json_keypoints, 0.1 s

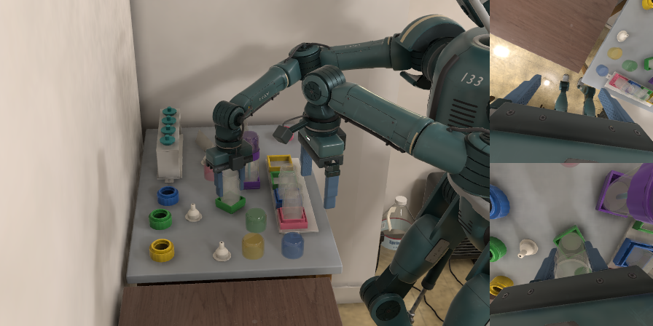R 559 -245 57, 0 0 -100, -97 -26 0, 50. L 486 144 291, 0 0 -100, 0 -100 0, 110. Base. Camera 910 1116 962, -24 -83 -51, -96 28 0
{"right": {"points": [559.3, -246.0, 176.8, 593.1, -236.5, 56.8, 525.2, -254.4, 56.8]}, "left": {"points": [486.1, 144.4, 410.8, 486.1, 79.4, 290.8, 486.1, 209.4, 290.8]}, "base": [0.0, 0.0, 0.000]}

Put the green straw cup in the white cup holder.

{"right": {"points": [556.4, -245.3, 201.8, 585.1, -236.3, 81.8, 527.3, -253.2, 81.8]}, "left": {"points": [486.0, 144.4, 410.8, 486.1, 79.4, 290.8, 486.0, 209.4, 290.8]}, "base": [-0.3, -0.1, 0.000]}
